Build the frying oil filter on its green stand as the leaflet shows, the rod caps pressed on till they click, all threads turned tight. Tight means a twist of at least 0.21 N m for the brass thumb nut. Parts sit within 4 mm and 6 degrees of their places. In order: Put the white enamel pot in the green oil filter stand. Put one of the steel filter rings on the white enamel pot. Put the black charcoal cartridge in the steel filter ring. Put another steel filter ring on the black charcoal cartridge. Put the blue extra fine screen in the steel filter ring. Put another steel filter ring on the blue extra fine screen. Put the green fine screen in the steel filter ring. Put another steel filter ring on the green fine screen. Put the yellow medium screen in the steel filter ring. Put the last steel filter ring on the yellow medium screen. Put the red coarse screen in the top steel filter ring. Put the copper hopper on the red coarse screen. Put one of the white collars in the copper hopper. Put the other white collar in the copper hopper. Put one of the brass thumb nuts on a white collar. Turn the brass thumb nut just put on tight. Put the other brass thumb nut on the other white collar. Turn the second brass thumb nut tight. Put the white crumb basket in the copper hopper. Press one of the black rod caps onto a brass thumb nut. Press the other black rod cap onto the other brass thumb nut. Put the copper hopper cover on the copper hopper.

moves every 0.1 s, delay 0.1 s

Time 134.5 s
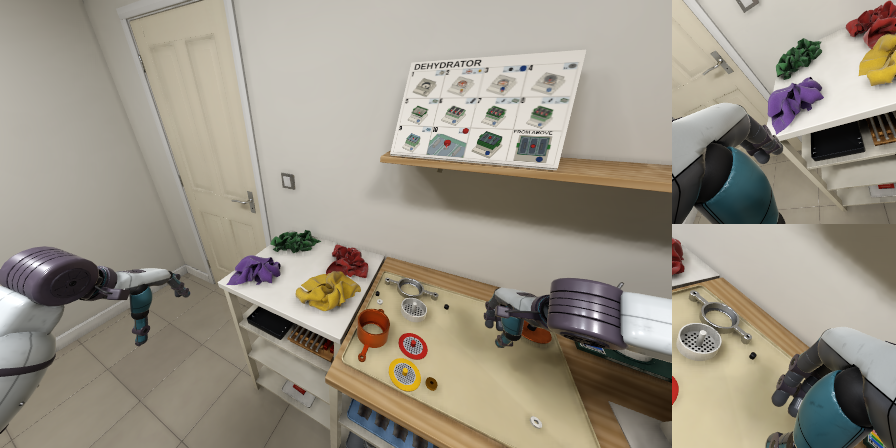C528 R598626344502600504528496596028t522534653i534583655m509582654e669538239 L392617352500600500494500400119t521514652i530370654m506370654e358625235

R443523499500491501500e487505544
R444523499500491501500e485507545
R444525498500493501500e482511548
R445525498500496501500e479514550
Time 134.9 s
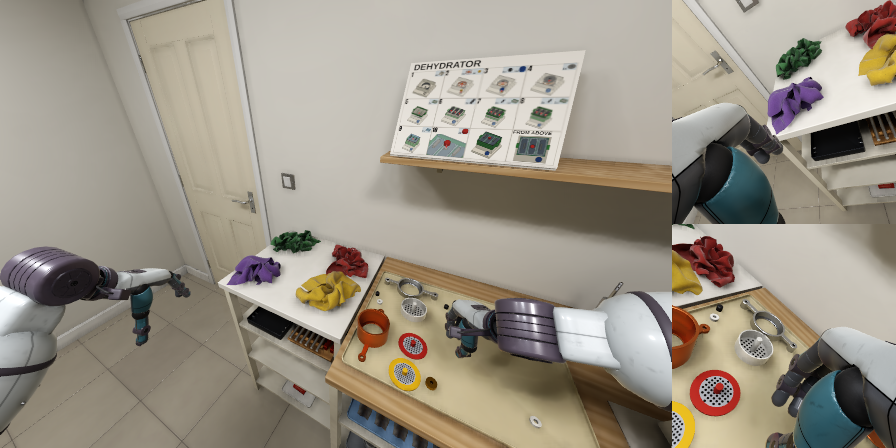C528 R579634343501600503518496598028t522534653i534583655m509582654e665539253 L392617352500600500494500400119t521514652i530370654m506370654e358625236

R448524499500498501500e476516550
R459522499e478516541
R472519500e483514529
R486510500
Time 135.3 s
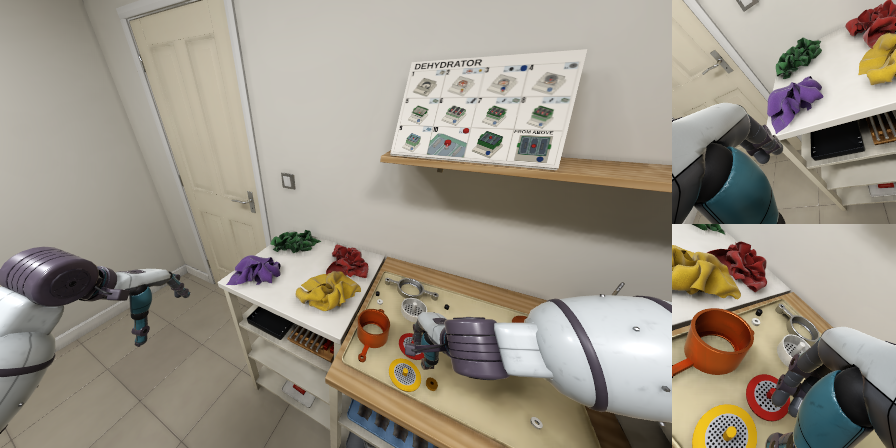C528 R559644342501600503516497599028t522534653i534583655m509582654e654546274 L392617351500600500494500400119t521514652i530370654m506370654e358625235

R495504499
hold
hold
hold
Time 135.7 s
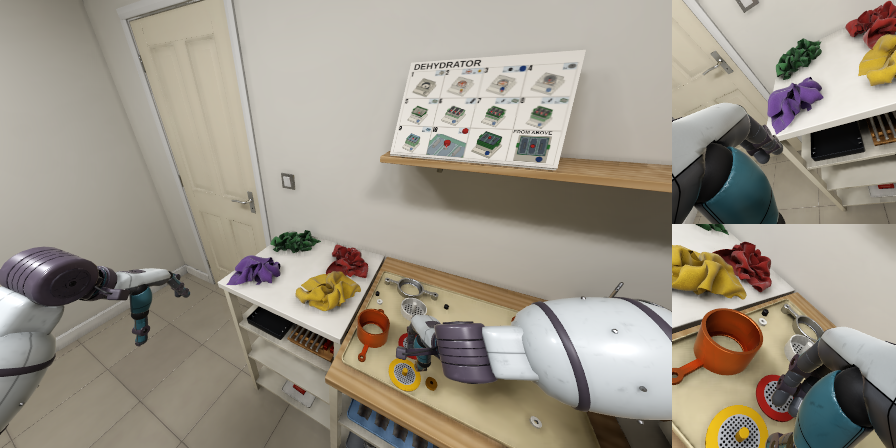C528 R557645342500600503516497599028t522534653i534583655m509582654e653547276 L392617352500600500494501400119t521514652i530370654m506370654e358625236

R496510501
R493520501
R490530501e490519514
R490531502e489519514
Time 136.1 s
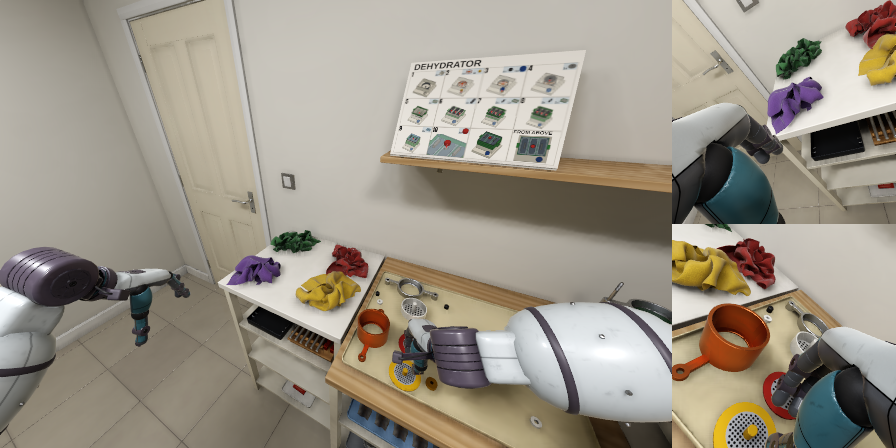C528 R556650342500600503516497599028t522534653i534583655m509582654e652550277 L392617352500600500494500400119t521514652i530370654m506370654e358625235

R492527501
R495520501
R498514500
R499512500
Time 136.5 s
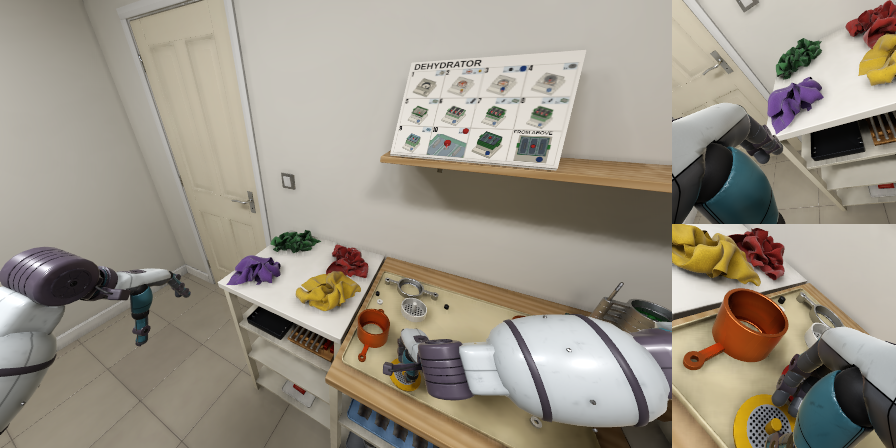C528 R553660343501600503516497599028t522534653i534583655m509582654e648557282 L392617352500600500494500400119t521514652i530370654m506370654e358625235

R500508499
hold
R500500500
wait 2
Rt500502500i500496500m500497500
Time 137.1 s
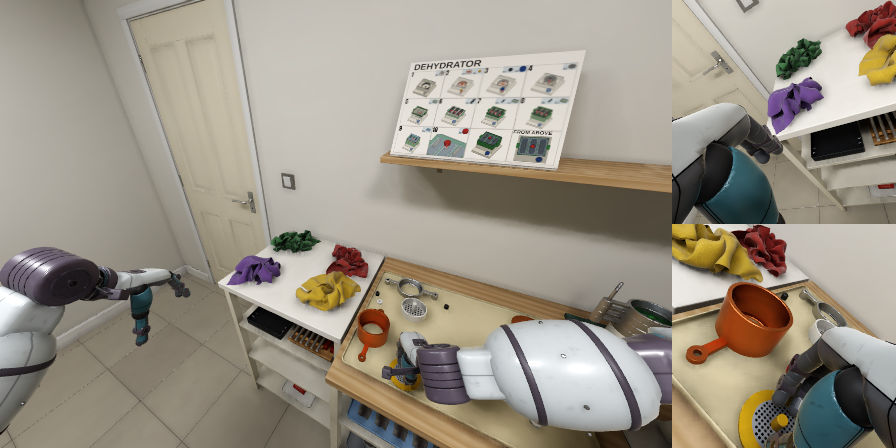C528 R553663343500600503516497599028t522534653i534583655m509582654e648560282 L392617352500600500494500400119t521514652i530370654m506370654e358625236

Rt500504500i500495500m500495500
Ri500495500
Rt500503500i500495500m500495500
Rt500503500i500495500m500495500
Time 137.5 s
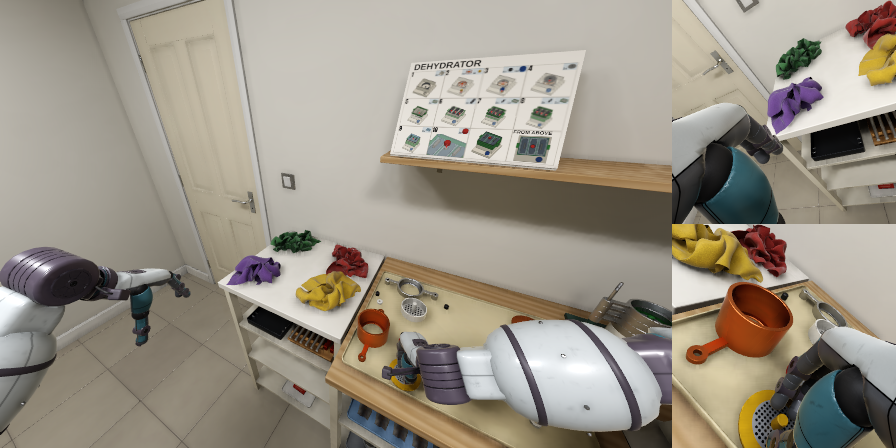C528 R553663343500600503516497599019t522538653i534577655m509577654e648560282 L392617352500600500494500400119t521514652i530370654m506370654e358625235

Ri500495500m500495500
Rt499503500i500494500m500495500
Rt499503500i500494500m500495500
Rt500503500i500494500m500495500
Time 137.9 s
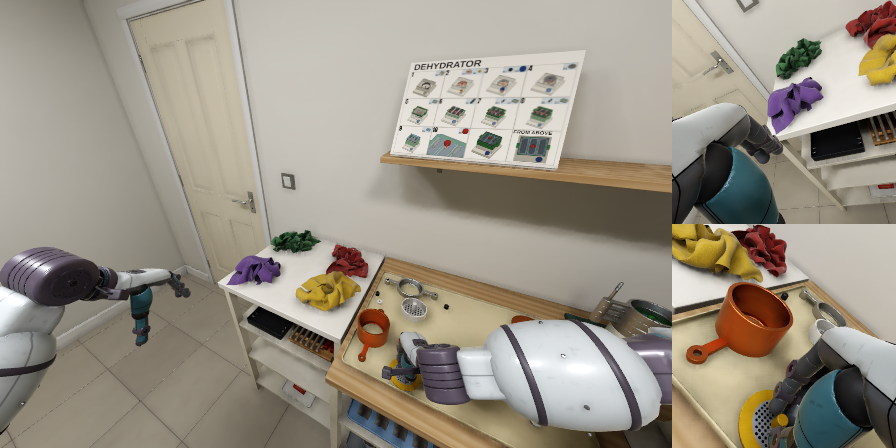C528 R553663343500600503516497599010t521541653i534571655m509571654e648560282 L392617352500600500494500400119t521514652i530370654m506370654e358625236

Rt500504500i500494499m500495500
Rt501500500i499498499m500500499
Rt501504499i499498499m500499499
Rt501505498
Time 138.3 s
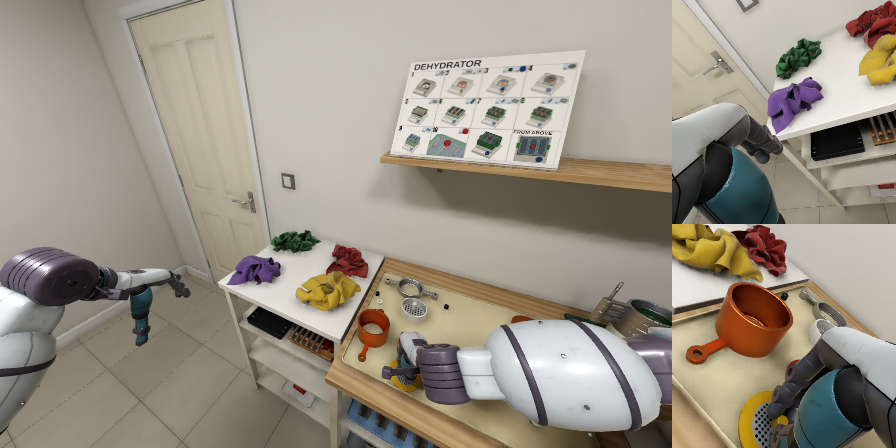C528 R553663343500600503516497599005t521542653i534567655m509568654e648560282 L392617352500600500494500400119t521514652i530370654m506370654e358625236

Ri499497499
Rt500504499m500498499
hold
hold
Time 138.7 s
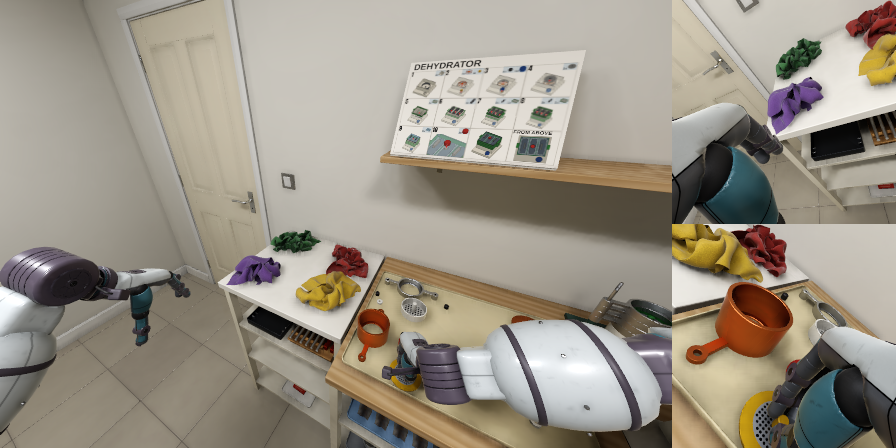C528 R553663343500600503516497599004t521543653i534567655m509567654e648560282 L392617352500600500494500400119t521514652i530370654m506370654e358625236

R501489500e502490500
R504476499e506482495
R516464498e515474481
R530462495e523472467
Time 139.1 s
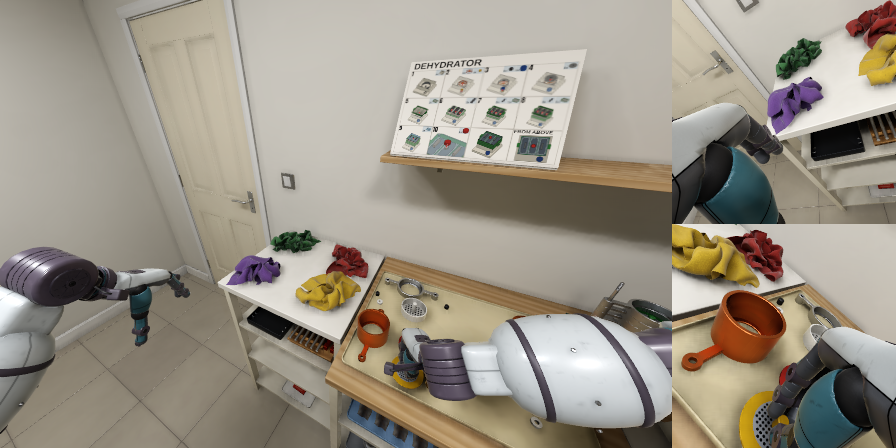C528 R554657343500600504516496599004t521543653i534567655m509567654e649556281 L392617351500600500494500400119t521514652i530370654m506370654e358625235

R542464493500501500500e528472456
R548469492e529477449
R551472492500503500500e527481445
R552474492499504500500e524485444
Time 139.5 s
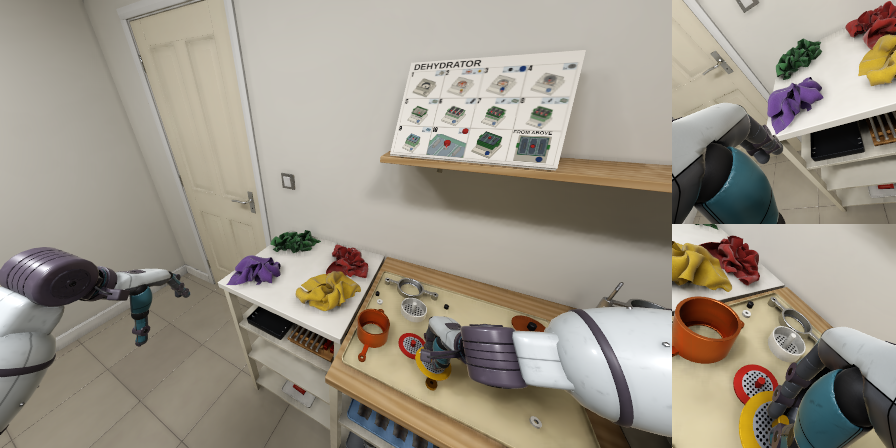C528 R570643340500600504517496599004t521543653i534567655m509567654e659546265 L392617352500600501494501400119t521514652i530370654m506370654e358625235

R552476492499504500500e521488443
R553478492499503500500e518492442
R554478493500503499500e515494443
R555480493e512499443
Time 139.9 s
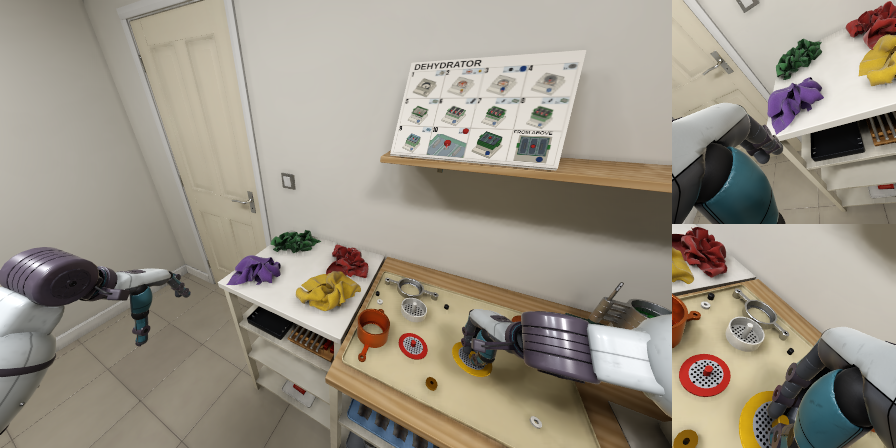C528 R594632337501600503522497597004t521543653i534567655m509567654e670540236 L392617352500600501494501400119t521514652i530370654m506370654e359625235

R555482496500502500500e509501447
R556483498500503500500e507508449
R555484500500503500500e504512456
R556486501500503499500e502510462
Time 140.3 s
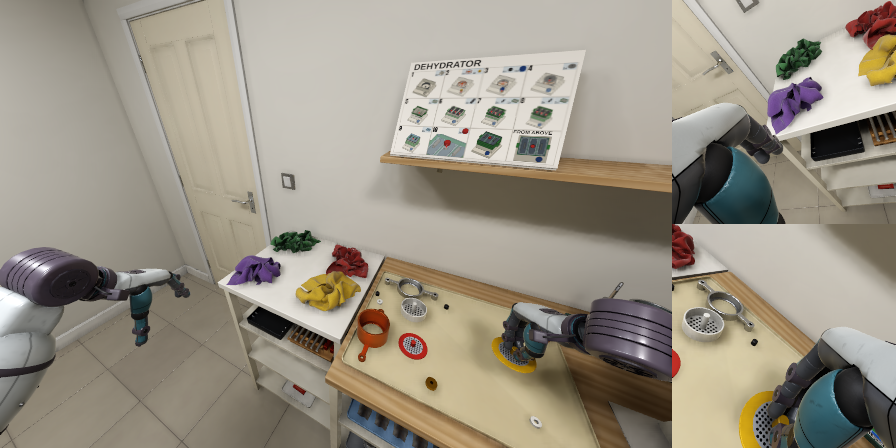C528 R614626336501600504525496597004t521543653i534567655m509567654e673542220 L392617352500600501494501400119t521514652i530370654m506370654e358625235

R557487504500503499500e501505470
R557488506e500503476
R557490507500503500500e500503481
R557490508500503500500e500500486
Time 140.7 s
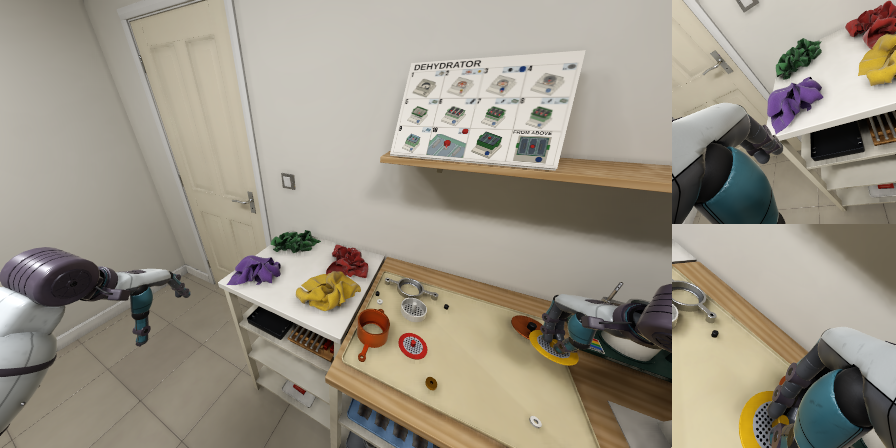C528 R639620338501600503528496596004t521543653i534567655m509567654e673545205 L392617352500600501494501400119t521514652i530370654m506370654e359625236

R557493510500503500500
R557492512500503499500
R556494514500503499500
R555496515500503499500
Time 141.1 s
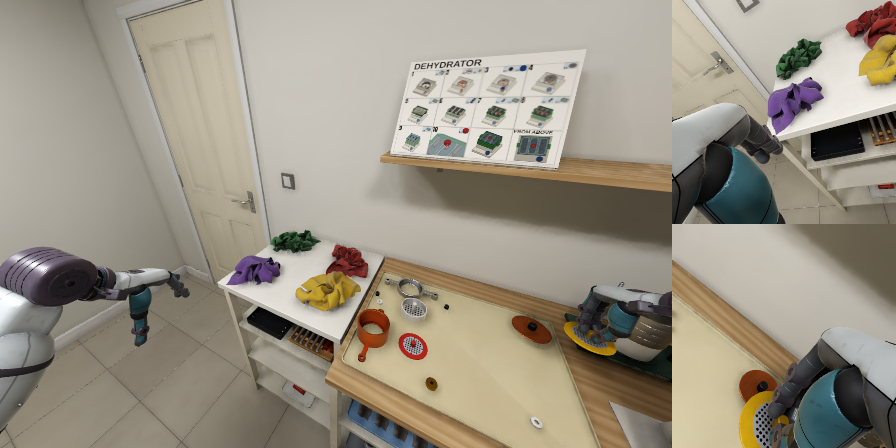C528 R662617342501600503532497595004t521543653i534567655m509567654e673544204 L392617351500600501494501400119t521514652i530370654m506370654e358625235

R555497516
R556497516501502499500
R556497517501503499500
R555498517501503500500e499491522
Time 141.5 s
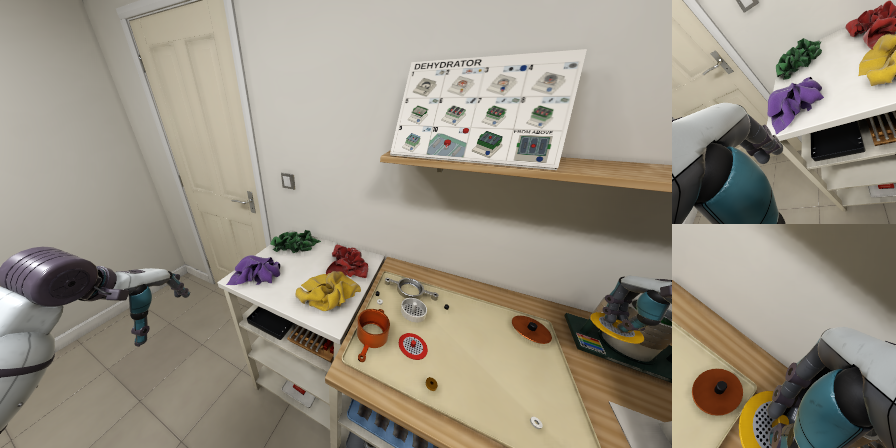C528 R685616349501600503535497594004t521543653i534567655m509567654e673543209 L392617351500600500494500400119t521514652i530370654m506370654e358625235

R555499518500504500500e499492526
R555498518500504499500e498493528
R555503517500504499500e498498531
R555498518501503499500
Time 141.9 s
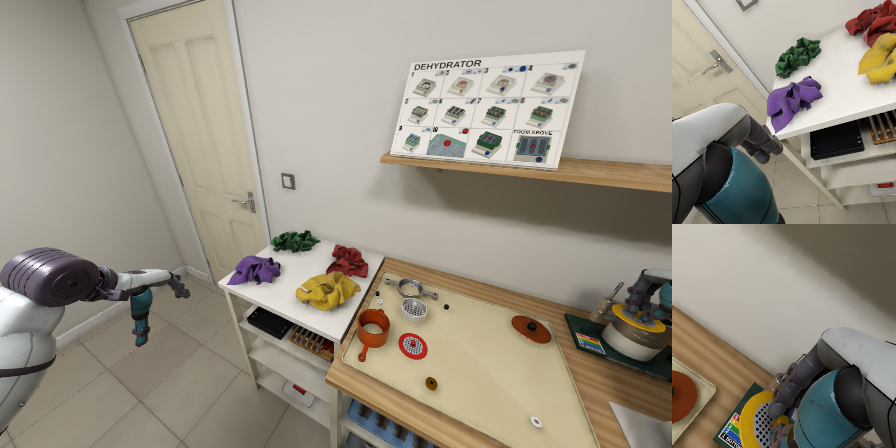C528 R704617355501600502539498592004t521543653i534567655m509567654e673541218 L392618351500600500494500400119t521514652i530370654m506370654e358625235

R554502517
R550505516500501499500
R539508513
R526511509
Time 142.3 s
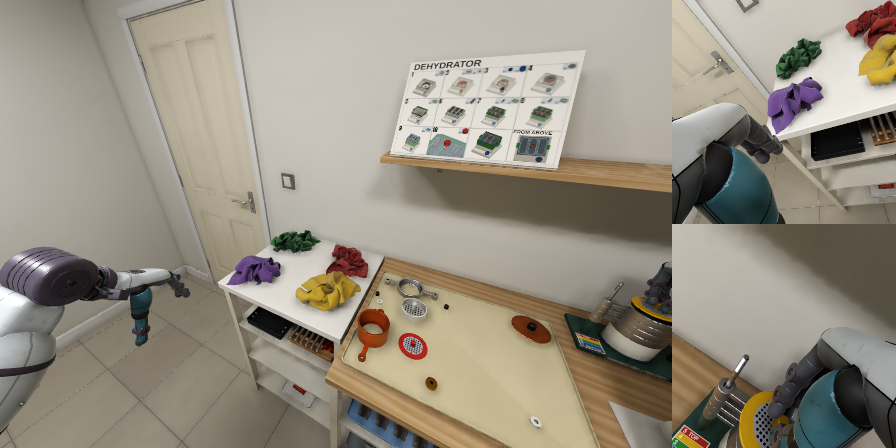C528 R726617363500600503541497591004t521543653i534567655m509567654e670543235 L392617352500600500494500400119t521514652i530370654m506370654e358625235

R512508504
R504503501
hold
hold
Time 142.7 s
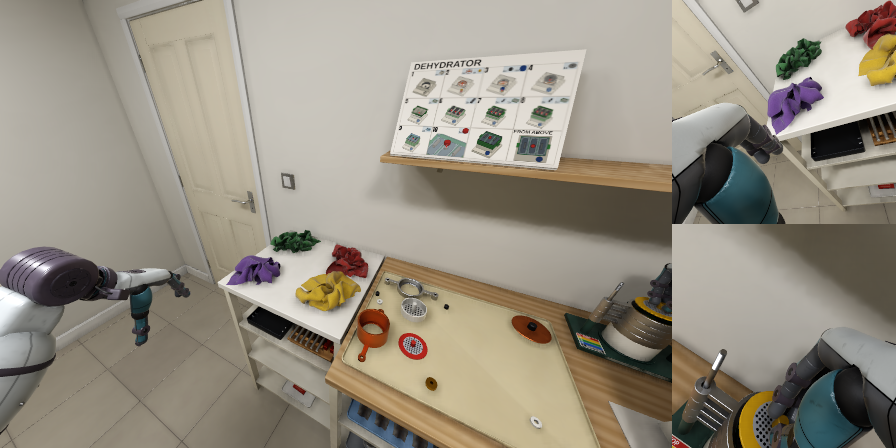C528 R730619364501600503541497591004t521543653i534567655m509567654e670544239 L392617352500600500494501400119t521514652i530370654m506370654e358625235

hold
hold
hold
hold
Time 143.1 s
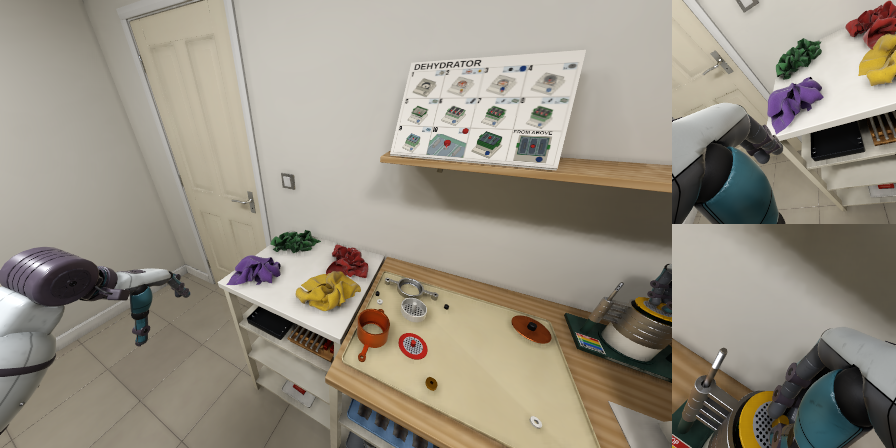C528 R730619364501600503541496591004t521543653i534567655m509567654e670544238 L392617352500600500494500400119t521514652i530370654m506370654e358625235

R500505500501500500500
R500510500
R500514500501500499500
R500511501e500501501
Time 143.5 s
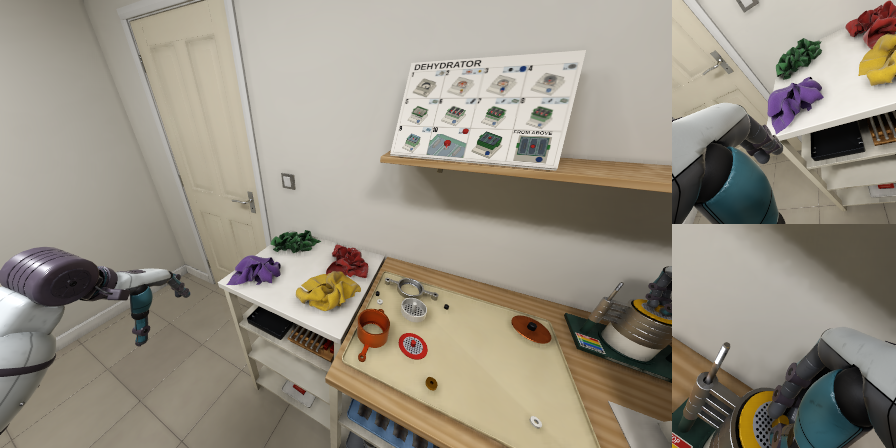C528 R730622364501600504541496591004t521543653i534567655m509567654e670545238 L392617352500600500494500400119t521514652i530370654m506370654e358625235

R500511500e499500502
R499510500
R499507499
hold
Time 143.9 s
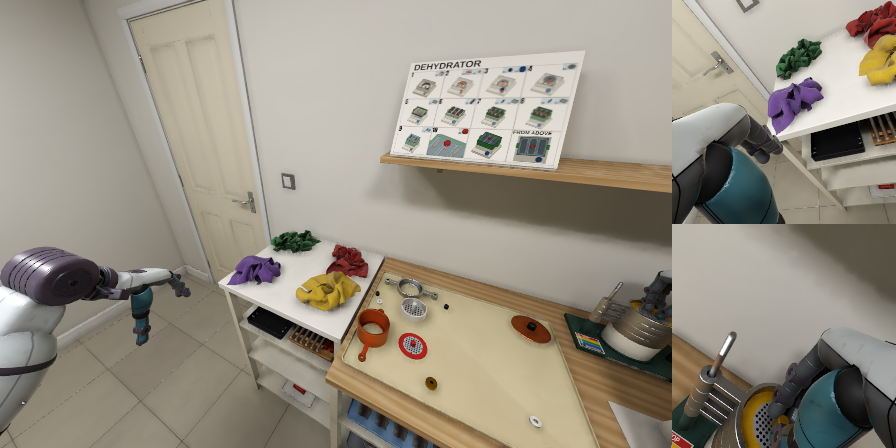C528 R730626364502600505541495591004t521543653i534567655m509567654e670546239 L392617352500600501494501400119t521514652i530370654m506370654e359625236

R501500500
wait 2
Rt500502500i500499500m500499500
Rt501500500i500501500m500499500
Rt500499500m500501500
Ri500501500
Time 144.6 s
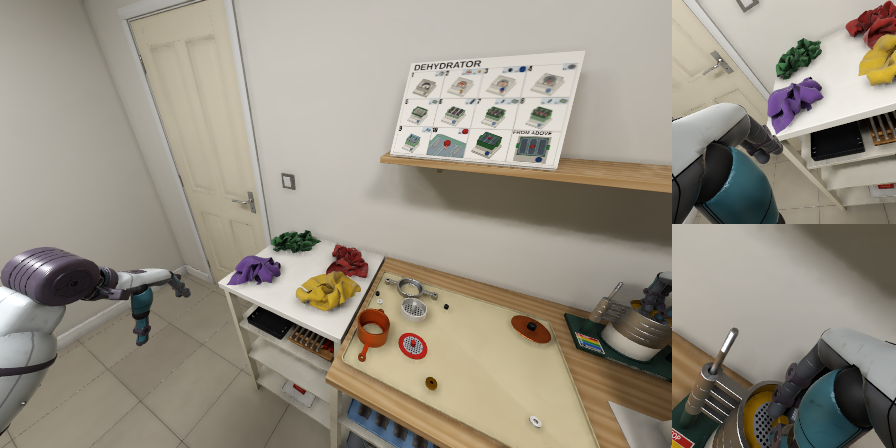C528 R730627364502600505541495591005t521542653i534568655m509568654e670547239 L392617352500600500494500400119t521514652i530370654m506370654e359625236

Rt500499500i500501500m500502500
Rt500498500i500502500m500502500
Rt500494500i500506500m500506500
Rt500490500i500512500m500511500
Rt500490500i500510500
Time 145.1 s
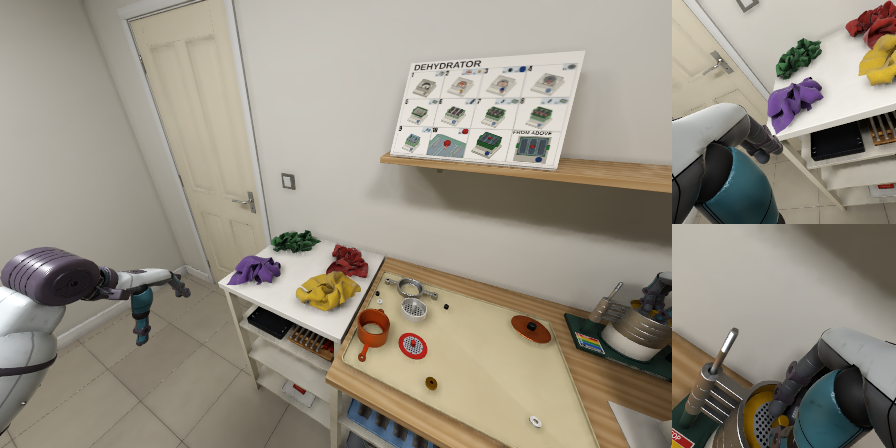C528 R730627364502600505541495591011t521539653i534571655m509571654e670547239 L392617352500600500494500400119t521514652i530370654m506370654e359625236

Rt501492500
Rt501495500
hold
hold
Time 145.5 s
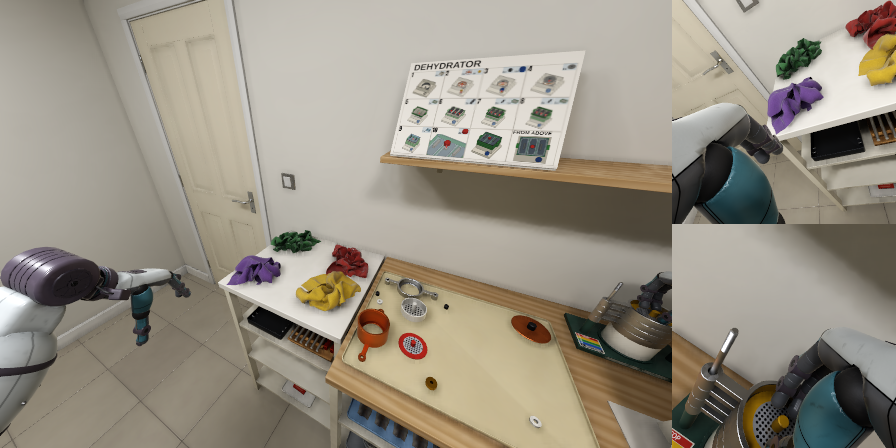C528 R730627364502600505541495591031t521529653i534580655m509580654e670547239 L392617352500600500494500400119t521514652i530370654m506370654e359625236

Rt500500501
Rt500501501
Rt500502501
Rt500502500
R500499500t500502500
R500489500t500503500
R497479498t500499500i500503500m500504500
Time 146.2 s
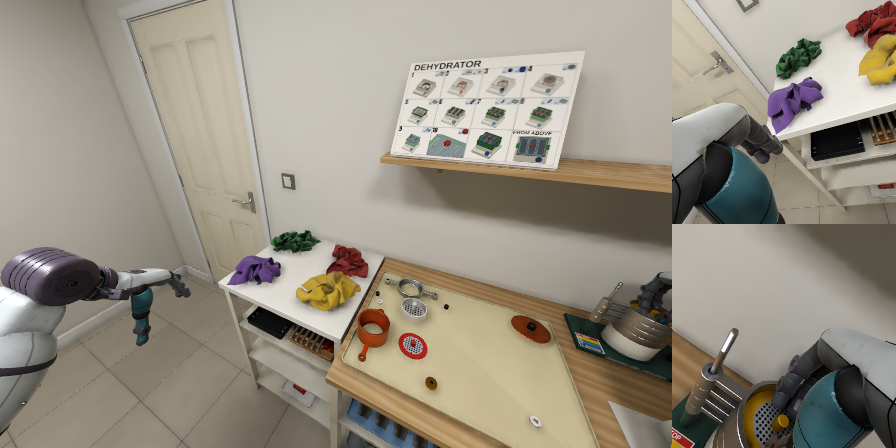C528 R730626364502600504541495591030t522530654i534580655m509580654e670546239 L392618352500600500494500400119t521514652i530370654m506370654e359625236

R483475487500501500500t500494500i500507500m500507500
R467482475t500490500i500510500m500510500
R457490467500502500500t500489500i500511500m500510500
R453498467500503501500t500489500i500511500m500511500
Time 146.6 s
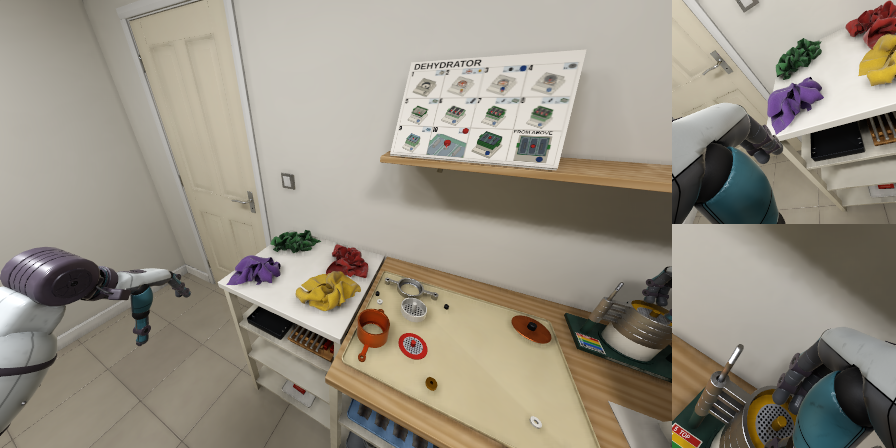C528 R721618358503600504542495590045t522524654i534589655m509589654e673543223 L392618352500600500494500400119t521514652i530370654m506370654e359625235

R449504477500503501500t500489500i500510500m500511500e503501461
R445508489500502501500t500489500i500510500m500511500e501500475
R443509503t500489500i500511500m500510500
R443508512499501501500t500489500i500511500m500510501
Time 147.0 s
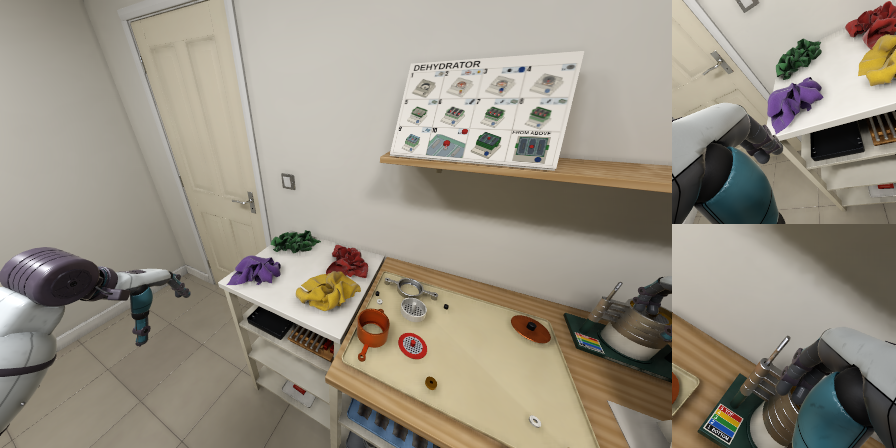C528 R701620350503600505546494589072t521510654i534603655m509603654e673543212 L392617352500600501494501400119t521514652i530370654m506370654e358625236

R444510519499502501500t500489499i500511499m500511500
R445510522500503500500t500489500i500510500m500511500e498494527
R447510526500503500500t500489500i500510500m500511500
R449509528500503500500t500489499i500509501m500511500
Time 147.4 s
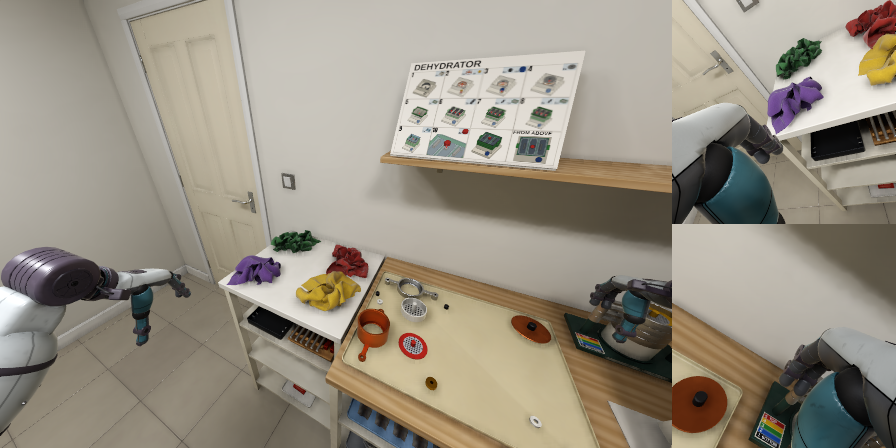C528 R679623357503600505549494587101t521496654i534617655m509617655e673541222 L392618352500600500494500400119t521514652i530370654m506370654e358625236

R450510529500503501500t500494499i500504501
R450509530500503500500i500503500e493496542
R450509531500503500500t500501500e490494546
R451509532500503500500t500502501e488496548
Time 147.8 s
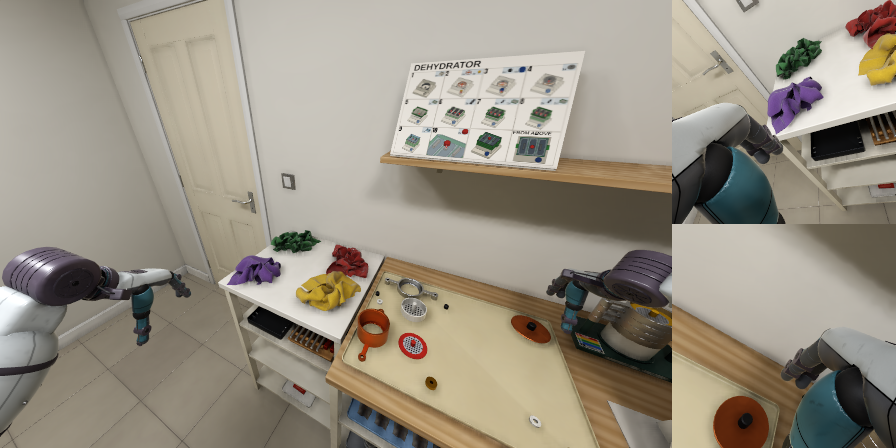C528 R661626367503600505552494585117t521488652i534624655m509626655e671541234 L392617352500600500494500400119t521514652i530370654m506370654e358625236

R452507533500503500500e485497548
R453510533500502500500e483500549
R453509534501502500500e480500549
R453510533500502500500e478502549
